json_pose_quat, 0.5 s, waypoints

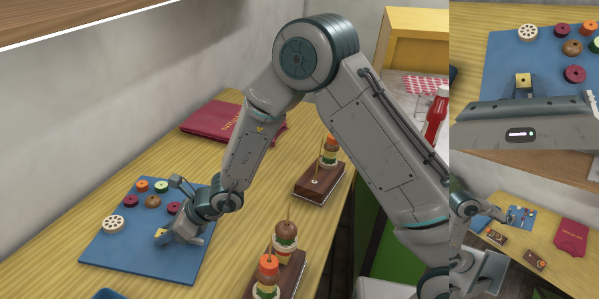R 600 -192 29, 70 1 -71, 1 -100 -1, 31. Base. Camera 312 374 657, 20 -82 -53, -97 -23 0
{"arm": {"position": [0.600, -0.192, 0.029], "rotation": [0.005, -0.925, -0.006, -0.380], "gripper": 0.031}, "base": [0.000, 0.000, 0.000]}

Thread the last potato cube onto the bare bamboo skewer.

{"arm": {"position": [0.599, -0.192, 0.045], "gripper": 0.018}}
